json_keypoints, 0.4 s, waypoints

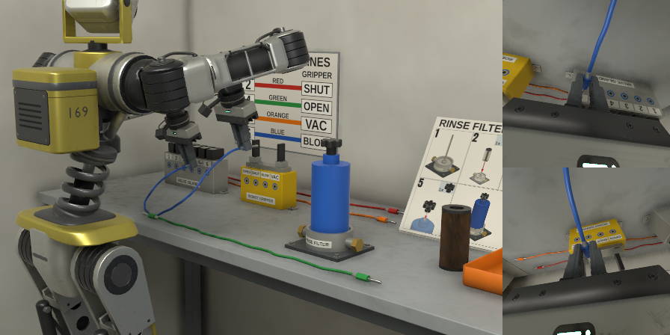R 476 -4 180, 33 0 -94, 1 100 1, 13. L 493 234 99, 33 0 -94, 0 100 0, 13. Base. Camera -848 -1351 475, 70 69 -18, 71 -71 0
{"right": {"points": [436.4, -4.9, 293.1, 476.0, -20.8, 179.7, 476.3, 12.0, 179.9]}, "left": {"points": [453.1, 234.0, 212.5, 493.0, 249.9, 99.3, 493.0, 217.3, 99.4]}, "base": [0.0, 0.0, 0.000]}

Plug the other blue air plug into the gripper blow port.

{"right": {"points": [436.2, -5.2, 293.6, 475.8, -14.7, 180.3, 476.0, 5.4, 180.4]}, "left": {"points": [464.3, 234.2, 185.1, 504.5, 243.8, 72.0, 504.6, 223.8, 72.1]}, "base": [-0.5, 0.0, 0.000]}
